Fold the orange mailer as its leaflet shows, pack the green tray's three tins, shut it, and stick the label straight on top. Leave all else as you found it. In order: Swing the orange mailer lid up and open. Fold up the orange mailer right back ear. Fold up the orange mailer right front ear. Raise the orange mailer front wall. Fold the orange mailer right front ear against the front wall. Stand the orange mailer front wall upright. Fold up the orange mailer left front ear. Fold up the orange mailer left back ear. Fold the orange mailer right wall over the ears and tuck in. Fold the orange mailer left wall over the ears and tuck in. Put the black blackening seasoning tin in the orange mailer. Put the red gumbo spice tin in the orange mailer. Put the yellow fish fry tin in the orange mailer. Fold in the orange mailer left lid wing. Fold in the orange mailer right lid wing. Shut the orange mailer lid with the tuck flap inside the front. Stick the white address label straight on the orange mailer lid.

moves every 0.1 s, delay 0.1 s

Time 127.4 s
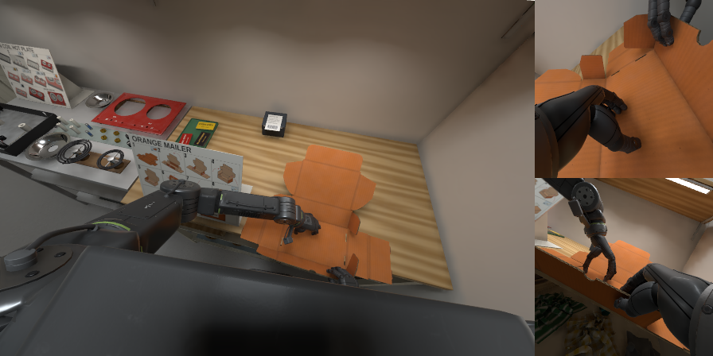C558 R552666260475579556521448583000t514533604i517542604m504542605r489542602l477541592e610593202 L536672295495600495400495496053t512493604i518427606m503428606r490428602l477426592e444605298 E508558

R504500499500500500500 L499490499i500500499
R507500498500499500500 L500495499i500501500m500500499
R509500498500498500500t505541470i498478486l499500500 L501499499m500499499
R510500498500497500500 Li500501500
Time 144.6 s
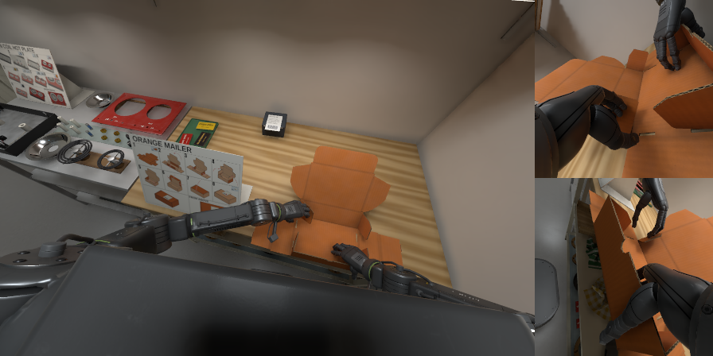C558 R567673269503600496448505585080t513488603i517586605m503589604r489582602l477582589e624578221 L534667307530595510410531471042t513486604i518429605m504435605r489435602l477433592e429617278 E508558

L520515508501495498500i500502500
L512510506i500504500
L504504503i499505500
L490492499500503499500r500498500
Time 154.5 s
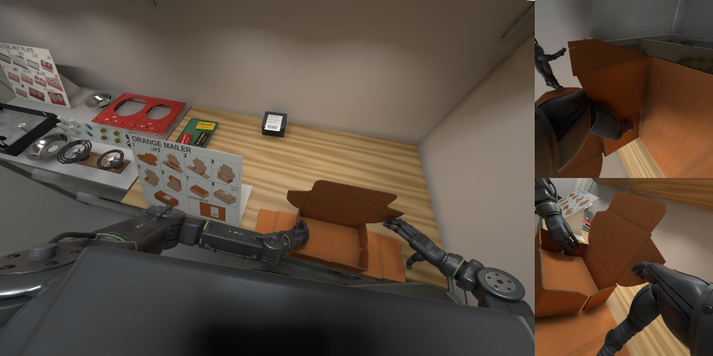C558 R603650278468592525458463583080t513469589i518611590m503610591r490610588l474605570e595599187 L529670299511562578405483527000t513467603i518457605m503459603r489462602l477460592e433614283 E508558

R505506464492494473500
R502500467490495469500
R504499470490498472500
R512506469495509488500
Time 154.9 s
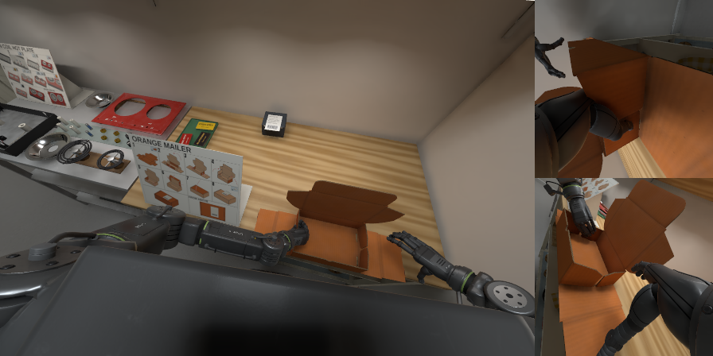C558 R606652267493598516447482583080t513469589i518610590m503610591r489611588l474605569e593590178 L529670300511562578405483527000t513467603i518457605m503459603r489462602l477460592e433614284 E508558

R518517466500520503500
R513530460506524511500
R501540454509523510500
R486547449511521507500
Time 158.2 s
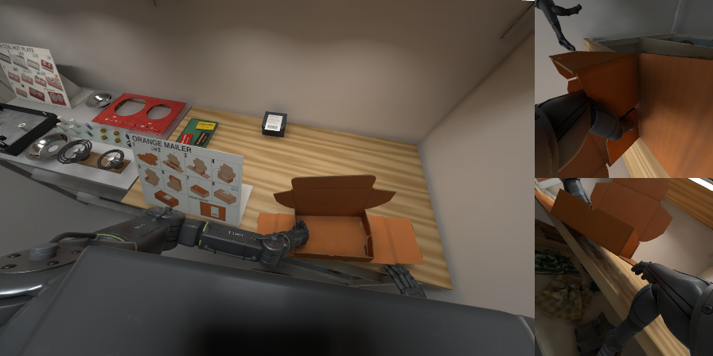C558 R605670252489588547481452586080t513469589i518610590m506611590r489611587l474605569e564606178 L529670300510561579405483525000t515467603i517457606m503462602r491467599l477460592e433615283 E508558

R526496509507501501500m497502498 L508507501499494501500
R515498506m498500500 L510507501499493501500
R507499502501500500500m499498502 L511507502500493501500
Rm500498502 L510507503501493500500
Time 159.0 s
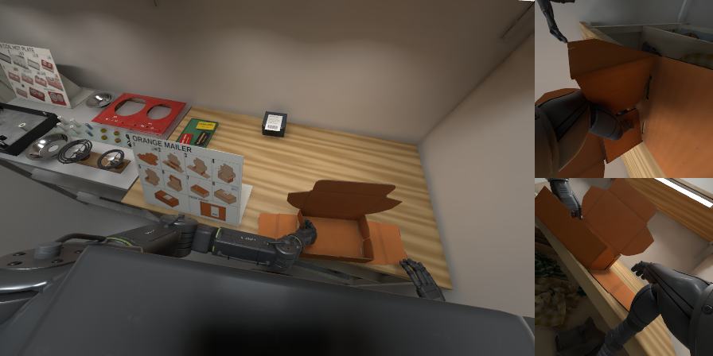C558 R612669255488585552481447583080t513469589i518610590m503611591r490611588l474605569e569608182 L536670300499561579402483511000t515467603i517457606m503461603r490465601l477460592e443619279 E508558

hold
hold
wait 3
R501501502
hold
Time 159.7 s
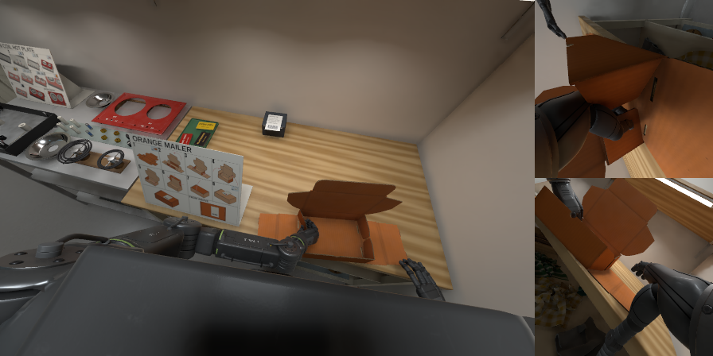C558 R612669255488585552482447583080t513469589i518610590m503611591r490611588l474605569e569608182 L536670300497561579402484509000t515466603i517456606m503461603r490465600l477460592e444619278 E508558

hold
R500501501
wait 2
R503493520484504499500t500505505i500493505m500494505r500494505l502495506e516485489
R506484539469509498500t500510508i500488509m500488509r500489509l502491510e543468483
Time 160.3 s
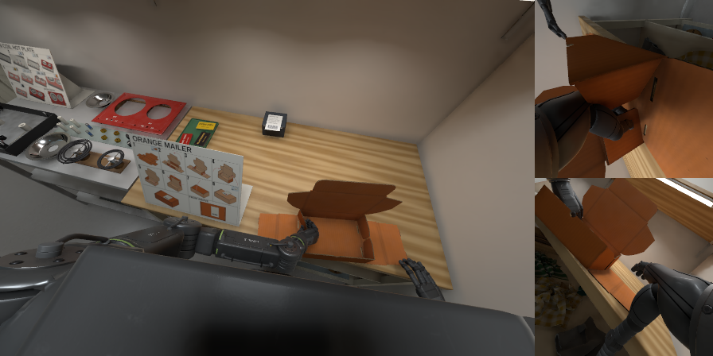C558 R612669255488585551482447583080t513469589i518610590m503611591r490611588l474605570e570608181 L536670300497561579402484509000t515466603i517456606m503461603r490465600l477460592e444619278 E508558

R506477553461512496500t500511508i500488509m500487509r500488509l502490510e563462491
R504474558461512495500t500508505i500488508m500487508r500488508l501489509e562477511
R504476561463512494500t500504503i500488507m500488506r500487507l500489508e556498538
R507480565462513494500t500503502i500488505m500488504r500488504l500490507e553513563
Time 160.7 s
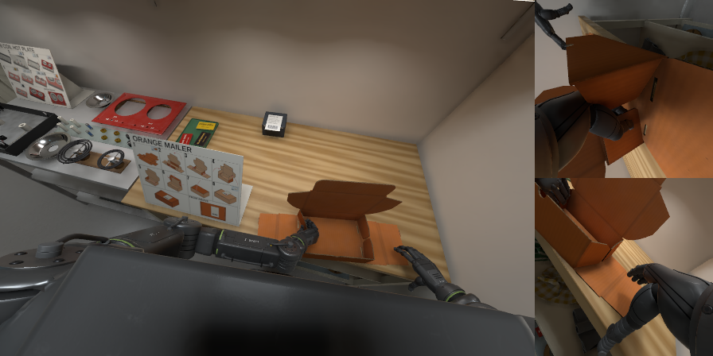C558 R613663272494600507491493599080t513481599i518594602m503593603r490594600l476591584e589600183 L536670300497561579402483509000t515466603i517456606m503461603r490465600l477460592e444619278 E508558

R511491569469513494500t500504502i500487503m500489502r500488502l500491505
R514504573480510494500t500506503i500490501m500490501r500489500l501493504
R512516562t500508504i500490501m500488501r500487500
R507524541t500509503i500488500m500488500r500487500l500498501
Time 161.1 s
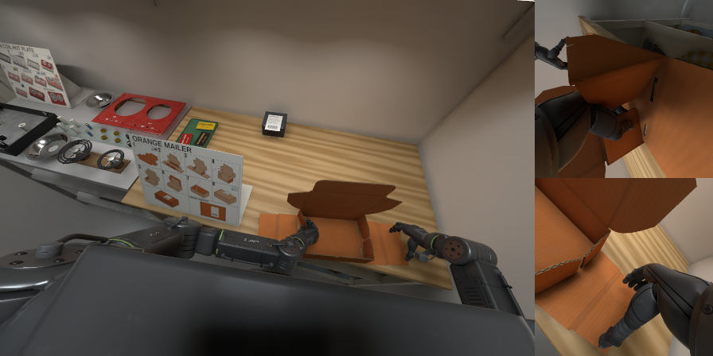C558 R616663290498598480501520598080t513486602i518580605m503581605r490580602l477582589e601606207 L536670300497561579402483509000t515466603i517456606m503461603r490465600l477460592e444619278 E508558

R502526520t500511502i500488500m500488500r500487500l500494502
R499525508t500509501i500489500m500488500r500489500l500490502
R498519502t500511500i500495500m500495500r500495500l500490502
R499513498t500513500i500495500m500495500r500496500 L499504501
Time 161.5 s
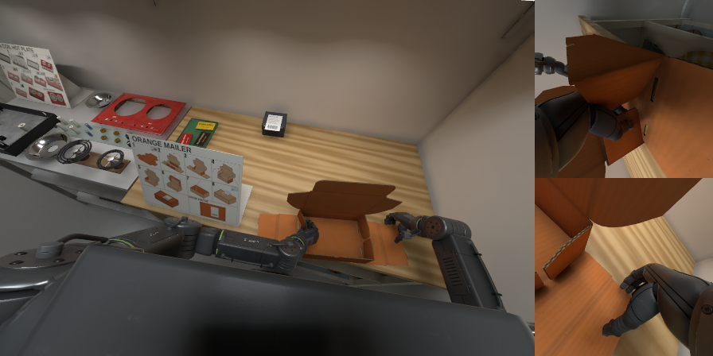C558 R617670297499598479503521598054t513498604i518566605m503566605r490565602l477573592e600609214 L536670300497561579402483509000t515466603i517456606m503461603r490465600l477460592e444619278 E508558

R499508494501501500500t500512500m500497500r500498500l500495500
R498505490t500512500 L499504500499502501500
R497505485500503500500t501512499i500491499m500495499l500496500 L498504500499503501500
R497505482499505500500t502528493i500483496m500491497 L498504499500505501500
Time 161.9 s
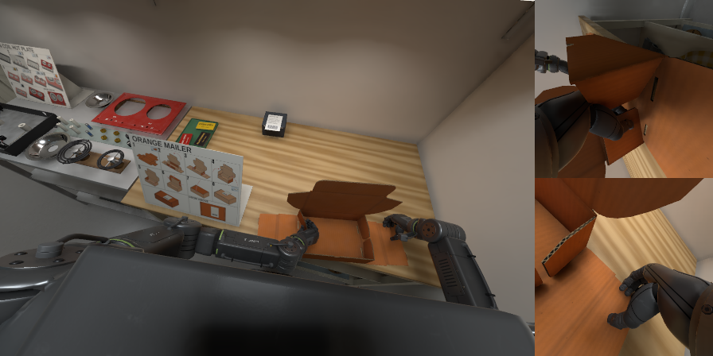C558 R617672296499598480504520598037t513514604i518564605m503562605r490562602l477566592e599609212 L536670300498561579402483510000t515466603i517456606m503461603r490465600l477460592e443619278 E508558

R497505480499507500500t504540483i499476492m501488496 L498504499500507501500
R497503478499508500500t499494501i500507501m500504501 L498504498500508501500
R497502478499508500500t498479506 L498504498499509501500
R497502478500508501500i501513503 L498504497500509501500
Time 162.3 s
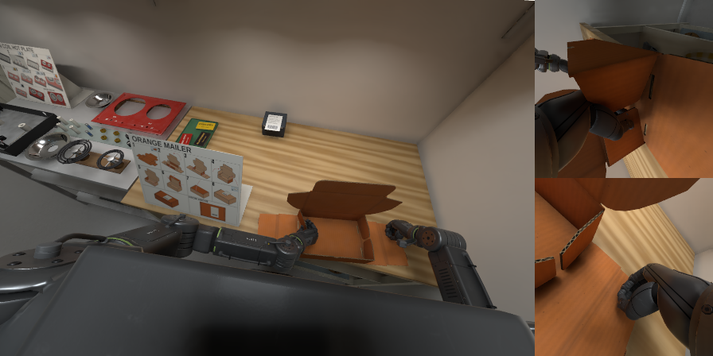C558 R616673290498598480511520597009t514533600i517553603m504556604r490562602l477565592e596609206 L536670300503561579403483517000t515466603i517456606m503461603r490465600l477460592e441618280 E508558

R497503481499507501500i501507502m500504502 L498504497500508500500
R498505485499505501500i501504501m500502501 L499504497500506500500
R499500493499504500500m500502501 L500505498
R500493501 L500507499500503500500
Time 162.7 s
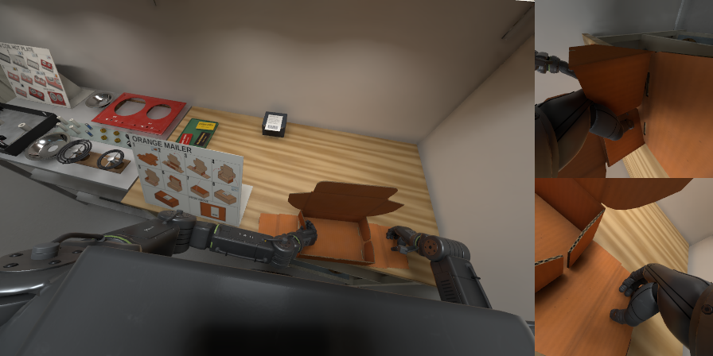C558 R616672285496598481518519596033t512517604i518563605m503562605r490562602l477564592e594609202 L536670299508562578404483524000t516466603i517456606m503461603r490465600l477460592e440616282 E508558

R499485499
R497478489499500500500i500500501
R495480483i500498500m500499499
L498507499
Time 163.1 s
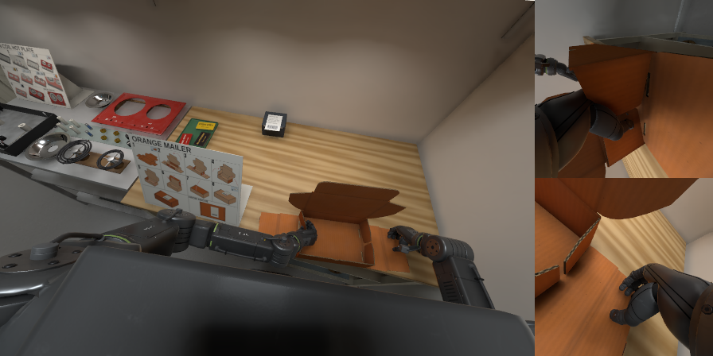C558 R615667283496598480519520596034t512516604i518564606m503563606r490562602l477564592e594607198 L536670299510562578405483525000t516466603i517456606m503461603r490465600l477460592e440616282 E508558

hold
R499498498
hold
hold
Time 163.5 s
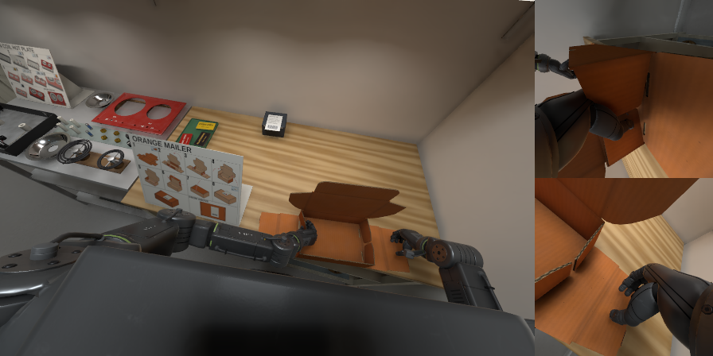C558 R614666281496598480519520596033t512516604i518562605m503562605r490562602l477564592e594606197 L536670299510562578405483525000t515466603i517456606m503461603r490465600l477460592e440616282 E508558

R507505535500494501500e512508535
R513511565500488500500e521512565
R514516564500488500500e518511565
R509518540 L499506500
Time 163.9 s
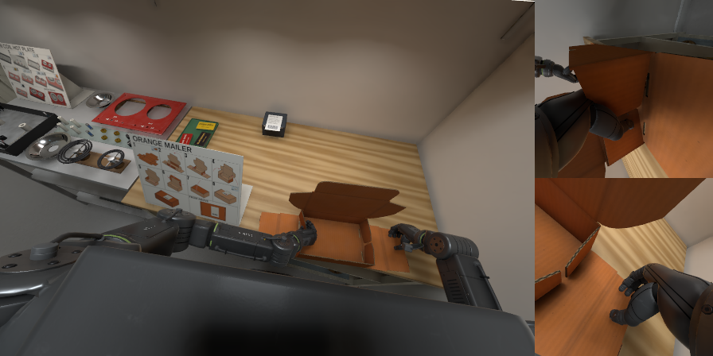C558 R616668293497598479512521597033t512516604i518562605m503562605r490562602l477564592e599609212 L536670299510562578405483525000t515466603i517456606m503461603r490465600l477460592e440616283 E508558

R504517513 L498503500
R500513498 L498500499
R498508489501501500500 L498500499
R497504483500502500500
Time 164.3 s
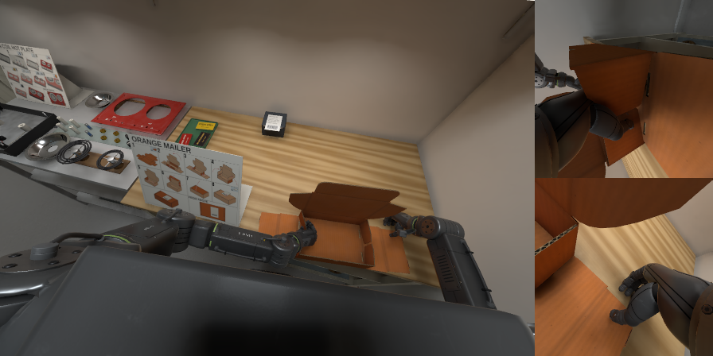C558 R618673298498598480508521598033t512516604i518562605m503562605r490562602l477564592e599610215 L536670299510562578405483525000t516466603i518456606m503460603r490465600l477460592e439616282 E508558

R495504478500504500500i499499500
R495504476499506500500 L499501500
R495504475499507500500
R495504476498507500500i500498500
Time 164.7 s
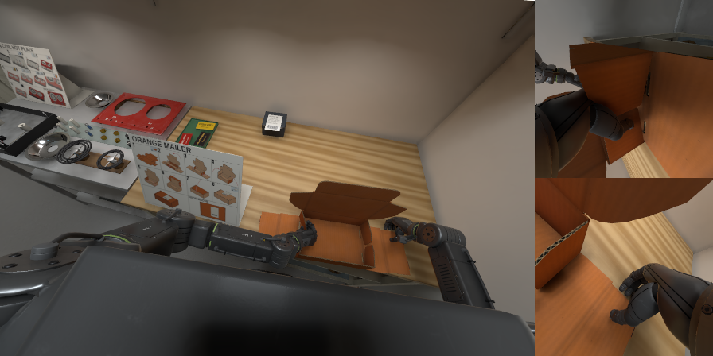C558 R617673293497598481512519597033t512516604i517563605m503562605r490562602l477564592e597610208 L536670299510562578405483526000t516466603i518456606m503460603r490464601l477460592e439616282 E508558

R495504479498506500500
R496504483 L499502500500500501500t504462473r501504498
R497504488499503500500 L499505500
R498503493i500497500 L499508500
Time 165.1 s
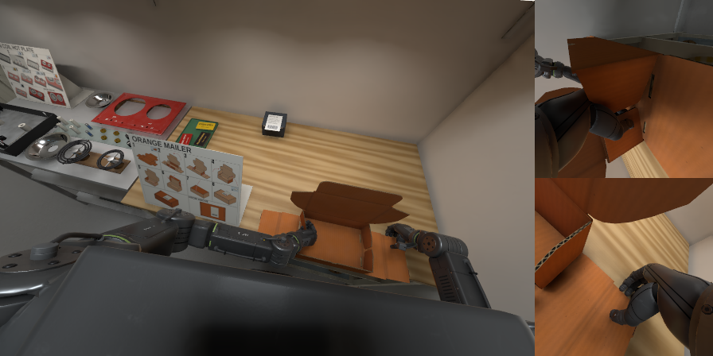C558 R616673287496598481518520596034t512516604i517563605m503562605r490562602l477564592e594610203 L536670299510561578405483526000t516466603i518456606m503460603r489464601l477460592e439616282 E508558

R499496499 L499508500
R500488501498500500500 Le502500501
R498480492 L498507500
R495477481i501500500
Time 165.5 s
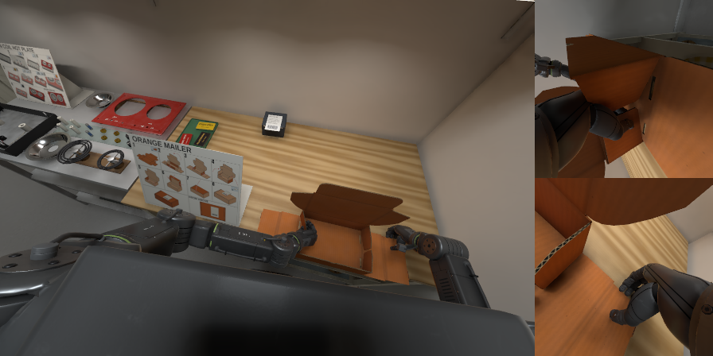C558 R616671287496598480519520596032t512516604i517561605m503562605r490562602l477564592e595609203 L536670299510561578405483526000t515466603i518456606m503460603r489465601l477460592e440616283 E508558

R494482480i500501500
hold
Ri500501500
hold
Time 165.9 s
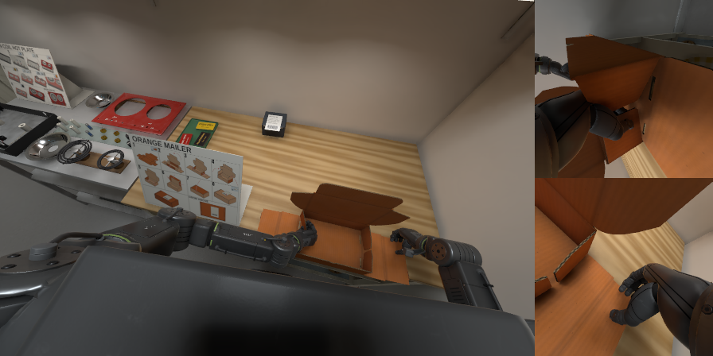C558 R614666282496598480519521596033t512516604i517561605m503562605r490562602l477564592e595606198 L536670299510562578405483526000t515466603i517456606m503460603r489465601l477460592e440616283 E508558

hold
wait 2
R499499499
hold
hold
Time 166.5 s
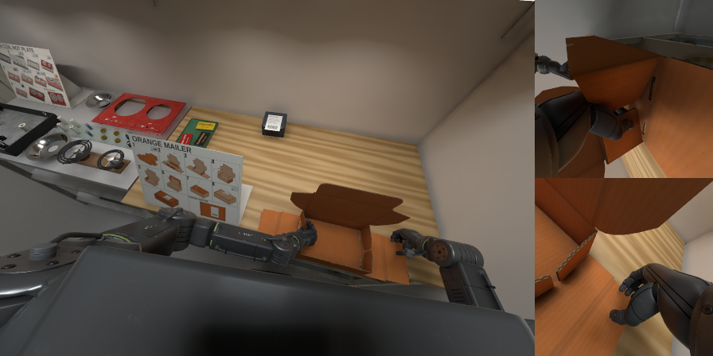C558 R614666282496598480519521596033t512516604i518562605m503562605r490562602l477564592e595606197 L536670299510562578405483526000t515466603i517456606m503460603r489465601l477460592e440616283 E508558

hold
R483504495508505510500 L498503500
R467507490515511520500 L498500500
R454510486521515527500
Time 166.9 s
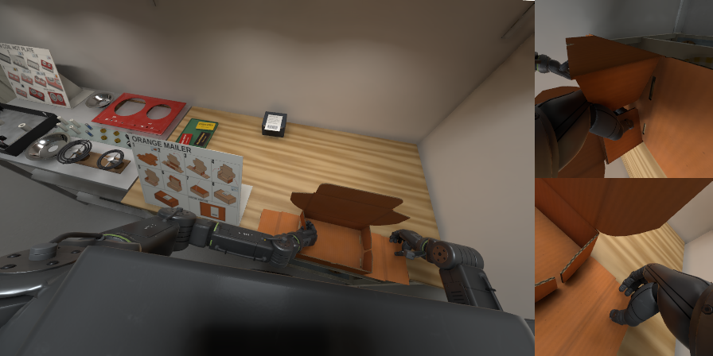C558 R610667280486598486521517596033t512516604i518562605m503562605r490562602l477564592e591607194 L536670299510562578405483526000t515466603i518456606m503460603r489465601l477460592e439616283 E508558

R451510485523516529500 L498500500
R456509490517513521500
R463507497510508512500
R470504503
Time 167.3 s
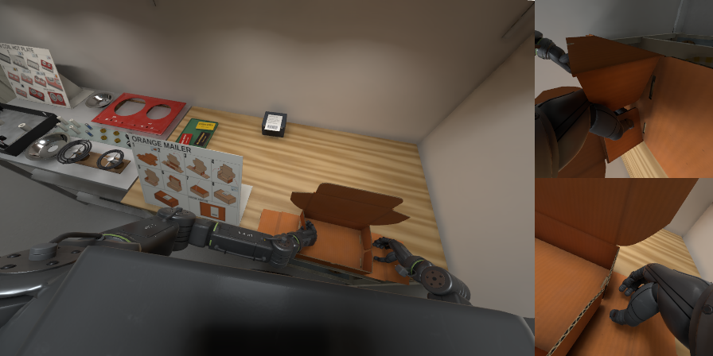C558 R595670278462592509533504594033t512516604i518562605m503562605r490562602l477564592e578608186 L536670299510561578405482526000t516466603i518456606m503460603r489465601l477460592e440616283 E508558

R476502505
R484501504 L499505501
L499508500
hold
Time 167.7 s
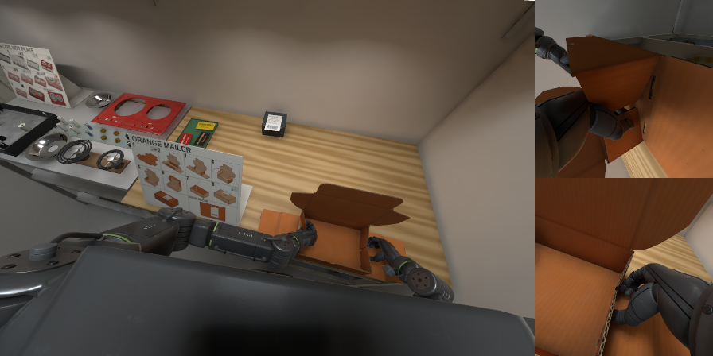C558 R589670279461591511534503594033t512516604i517562605m503562605r490562602l477564592e574610186 L536670299510561578405483526000t516466603i518456606m503460603r489465601l477460592e440616283 E508558

R500500500 L498508501
R508499498e503499500
R520497495
R538493491
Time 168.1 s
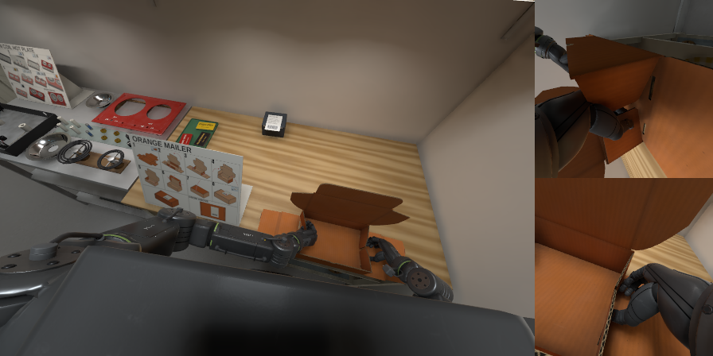C558 R591670279461591511534503594033t512516604i518562605m503562605r490562602l477564592e576609186 L536671299510562578405483526000t515466603i517456606m503460603r489465601l477460592e440616283 E508558

R549491488
R541491490
R525494494 L498507501
hold
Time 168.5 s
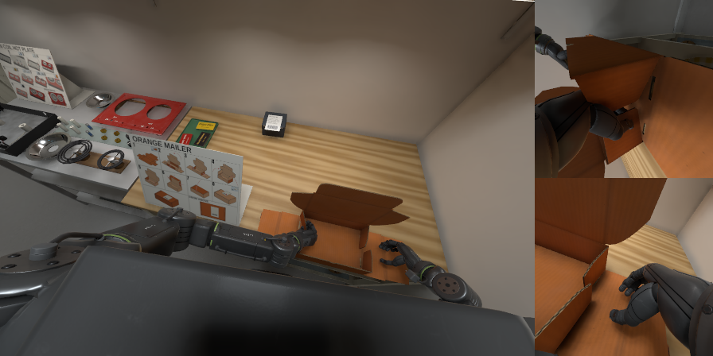C558 R603668276460591511533503594033t512516604i518562605m503562605r490562602l477564592e583606186 L536671299510562578405483526000t515466603i517456606m503460603r489465601l477460592e440616283 E508558

hold
hold
hold
R498489496507489495500t500498500i500502500m500502500r500502500l500502500
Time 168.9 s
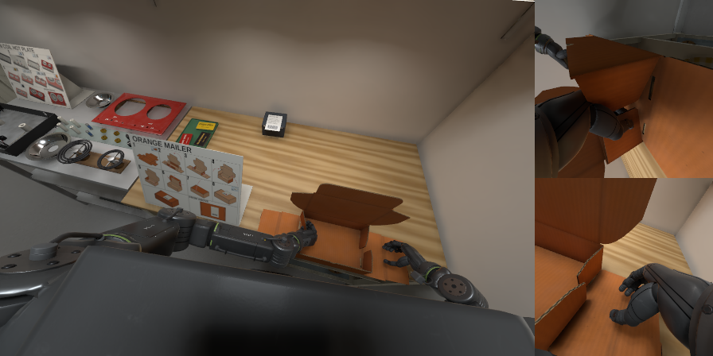C558 R605667275461591511533503594033t512516604i518562605m503562605r490562602l477564592e584605185 L536670299510562578405483526000t515466603i517456606m503460603r489465601l477460592e440616283 E508558

R496478491515478490500t500492500i500508500m500508500r500508500l500507500e501487485
R494469487520470486500t500487500i500513500m500513500r500513500l500510500e499484481
R494465486523467485500t500484500i500516500m500516500r500516500l500512498e495488483
R495466488523467485500t500483499i500514500m500517500r500517500l500512496
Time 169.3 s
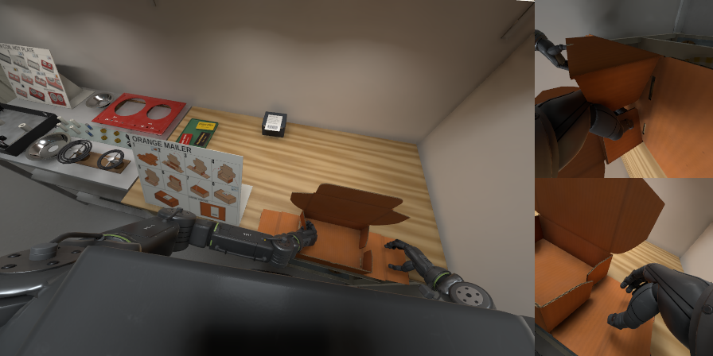C558 R603659272469593517506484598058t512504605i518575605m503575605r490575602l477576592e583601181 L536670299510562578405483526000t515466603i517456606m503460603r489465601l477460592e440616283 E508558

R496468493522469486500t500483498i500517498m500517499r500518499l500514493
R498474505515478490500t500482494i500517494m500517495r500517495l500514492
R500480518509487495500t499483492i500517490m500516492r500516492l500514490
R501485529t499484490i500516489m500514491r500517488l497517485
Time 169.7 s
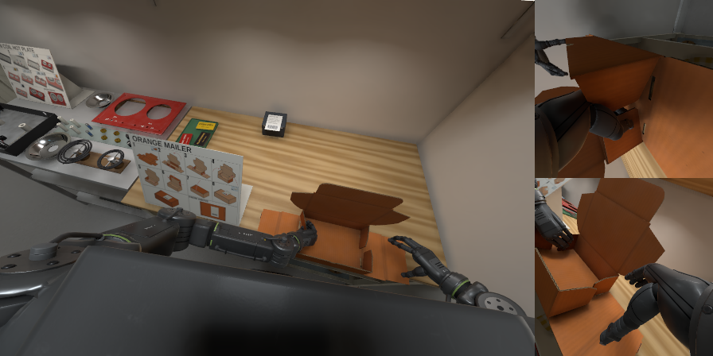C558 R603650274474593528476466591080t512480598i518598599m503599599r490600596l477594581e584600180 L536670299510562578405483526000t515466603i517456606m503460603r489465601l477460592e440616283 E508558

R503489529t501487490i500514489m500513491r500512492
R507500503m500509493r500508493
R511512471500501499500t501496496r500505496l499503496
R512525446497507495500
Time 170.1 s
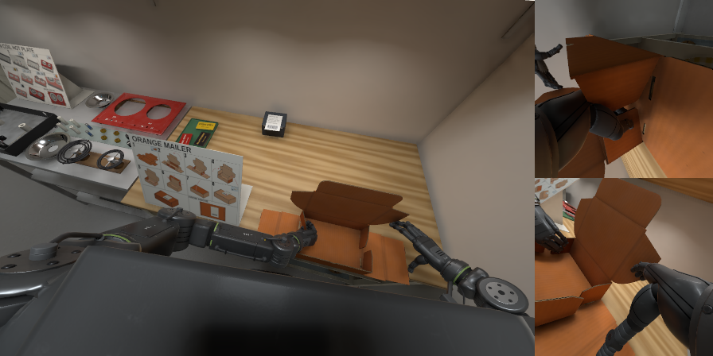C558 R605649275474592528475466590080t513470590i518610590m503610591r490610588l474604571e586601182 L536670299510562578405483526000t515466603i517456606m503460603r489465601l477460592e440616283 E508558

R511533436494513491500t500499499i500500499
R507540435494515489500
R502544437497514490500r500499500
R495549439501511491500
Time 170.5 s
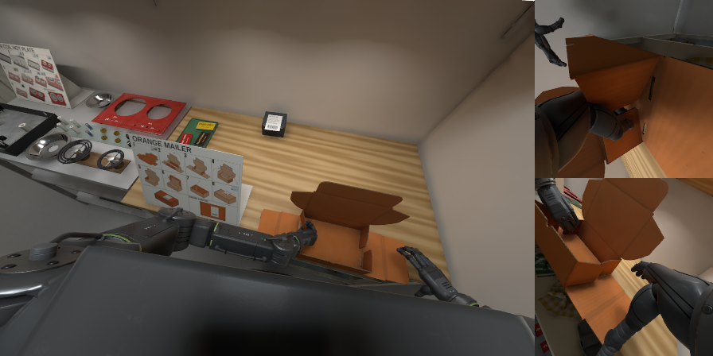C558 R608661255487595527485471595080t513469589i518610590m503610591r490611587l474604571e572599174 L536670299510562578405483526000t515466603i517456606m503460603r489465601l477460592e440616283 E508558

R489552441505509493500
R484556449508508495500
R482559462511509497500
R481560485513510498500
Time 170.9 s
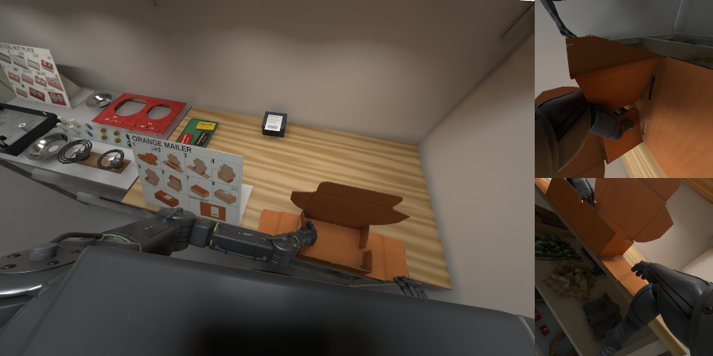C558 R605678238496593536492464593080t513469589i518610590m503610591r490611587l474604571e557605176 L536670299510562578405483526000t515466603i517456606m503460603r489465601l477460592e440616283 E508558

R482556507513510499500
R487541525509508500500
R493523533505504500500e500517525
R498504527
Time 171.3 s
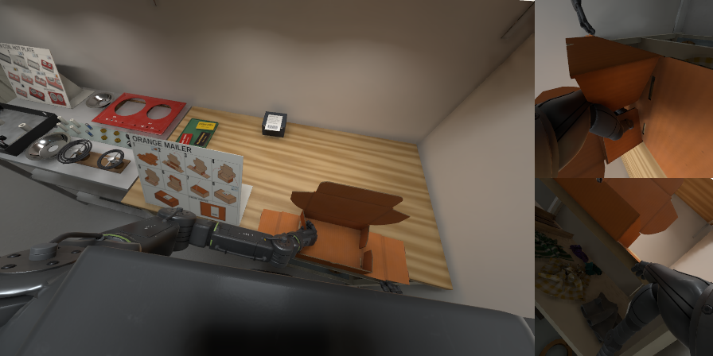C558 R601693242500588547500453588080t513469589i518610590m503610591r490611587l474604571e553614187 L536670299510562578405483526000t515466603i517456606m503460603r489465601l477460592e440616283 E508558

R501491516
R502481507m500501500
R501476503500499500500
R499472503500498500500m500502499r499502500
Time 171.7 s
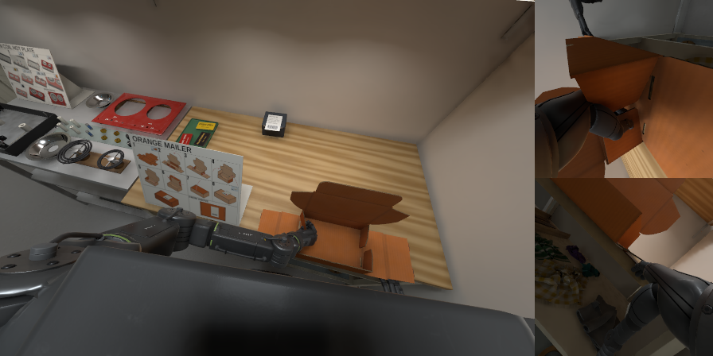C558 R601689246500588547500453588080t513469589i518610590m504609592r490609588l474604571e552613186 L536670299510562578405483526000t515466603i517456606m503460603r489465601l477460592e440616283 E508558

R497470503499497500500r499503499
R495469504498494500500
R493468504496490500500m500503498
R490469506494486500500
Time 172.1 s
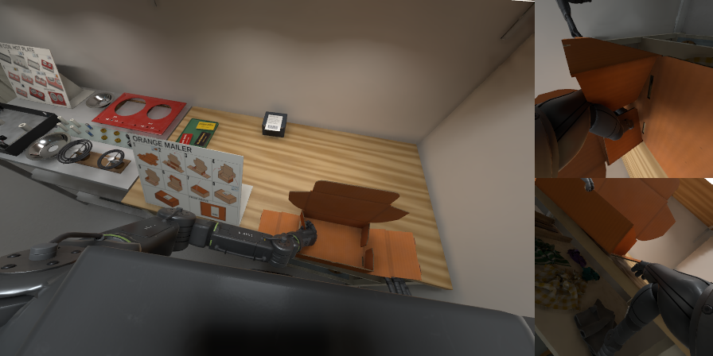C558 R600679247498589545495455589080t513469589i518609590m504610592r489612588l474605571e552609180 L536670299510562578405483526000t515466603i517456606m503461603r490465600l477460592e440616283 E508558

R488472506492484500500m500502498r500499500
R491480506494487500500i500503499e516484484
R494489504i501503498m500499500e511490490
R497496502499497500500i501503498m500499501
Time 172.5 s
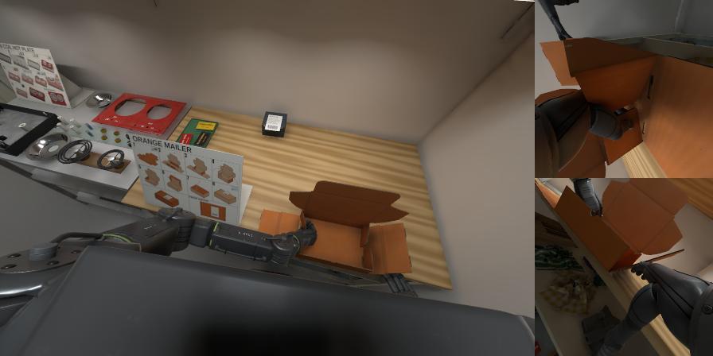C558 R596672248492592538482462591080t513469589i517609591m504612590r489611588l474605571e556603174 L536670299510562578405483526000t515466603i517456606m503460603r489465601l477460592e440616283 E508558

hold
Ri502503498
hold
hold
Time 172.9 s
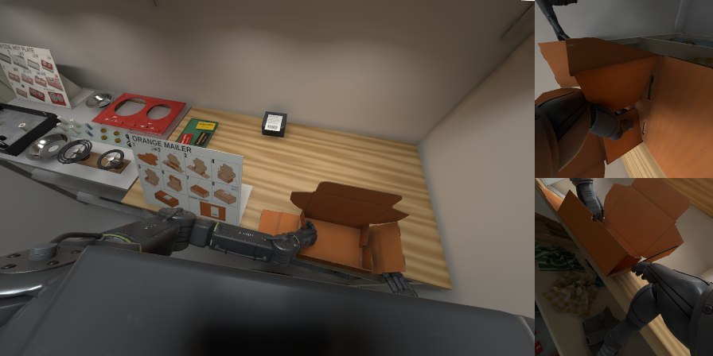C558 R596672248492592537481462591080t513469589i517610590m504611591r489611588l474605571e556603174 L536670299510562578405482526000t515466603i517456606m503460603r489465601l477460592e440616283 E508558

R496491504494491498500t500504503i501496503m500496503r500497503l501496504
R494481509488482496500t500509507i501489508m500490508r500491508l502492509
R498471518482474493500t500511508i501487509m500488509r500489509l502489510
R504466525478470490500t500509506i501488508m500488508r500488508l501489509
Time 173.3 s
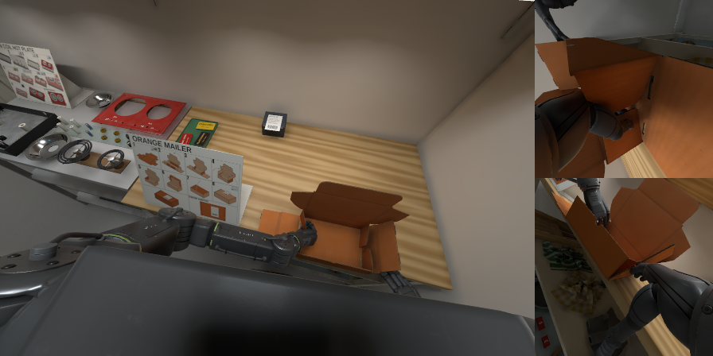C558 R595667250490596526467472590080t513476595i516600597m504602598r489603595l476596579e565599171 L536670299510562578405482526000t515466603i517456606m503460603r489465601l477460592e440616283 E508558

R508464527477467487500t500505504i501489507m500487508r500487508l500490507
R509464525479467486500t500504502i501492504m500488505r500488505l500491506
R508467521489469492500t500504503i501491503m500488503r500488503l500491505
R507470518499472500500t500506504i501491501m500488501r500489501
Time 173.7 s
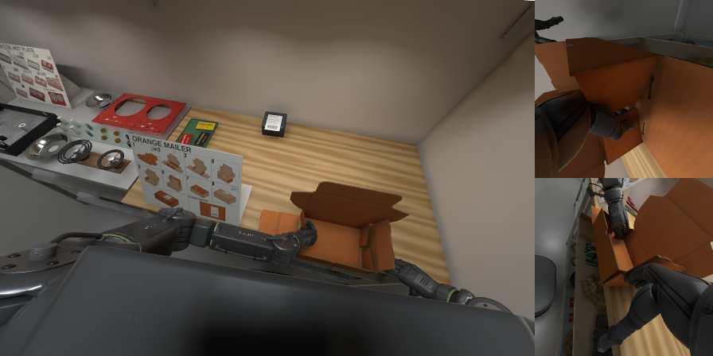C558 R598656257499600502434498575080t513483600i517585605m503586605r489587602l476584588e589591176 L536670299510562578405482526000t515466603i517456606m503460603r489465601l477460592e440616283 E508558

R505472516506473508500t500507504i500488500m500488500r500487500l500493503
R503473516509475512500t500509503i500491500m500491500r500490500l500493503e531494523
R494479515510479513500t500512502i500496500r500495500l500498501e526493519
R484487514509485513500t500510501i500499500m500498500r500498500l500497501e518497515
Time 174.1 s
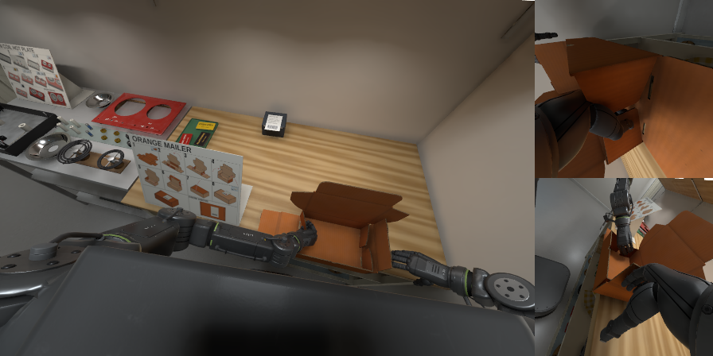C558 R599648262488599508417485553067t513494604i517573606m503574606r489575602l476577591e600589183 L536670299510562578405482526000t515466603i517456606m503460603r489465601l477460592e440616283 E508558

R477498512506489510500t500512500e515497513
R475505511503492506500t500511501i500493500m500497499r500499500e514496512
R478511510501493502500t501528498i500485499m500493499e513497513
R481514509500493500500t500501500i500502500m500502500
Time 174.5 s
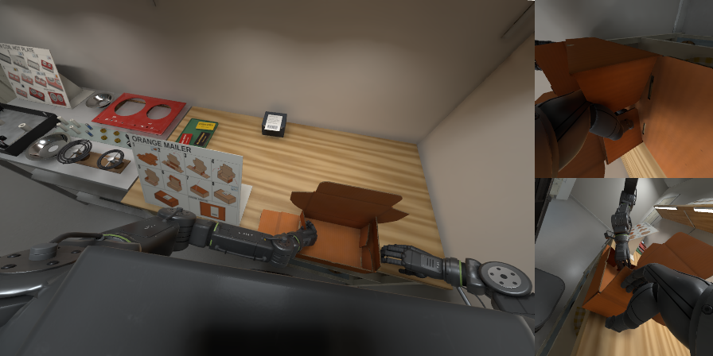C558 R591648266478597511413476543042t513512605i517566605m503568605r489574602l477575592e605588187 L536670299510562578405482526000t515466603i517456606m503460603r489465601l477460592e440616283 E508558

R483515508499493498500m500506501
R485514507498494496500t499488500m500509501
R488513506498494495500i500510500
R490512506498495494500i500509500
